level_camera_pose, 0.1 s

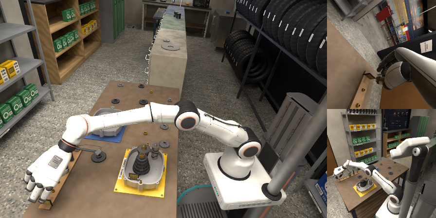R -386 752 457, -47 88 -6, -12 -13 -98, 16, tips 21 48 176, 33 85 178, 9 85 177, -14 57 94, -30 56 84. Base. Camera 839, 6 57 82, 100 -10 0
R403688364453588494488487402016t500500500i500500500m500500500r500500500l500500500 B500500500

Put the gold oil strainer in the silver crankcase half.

R403688364453588494488487402018t500499501i500501500m500501500
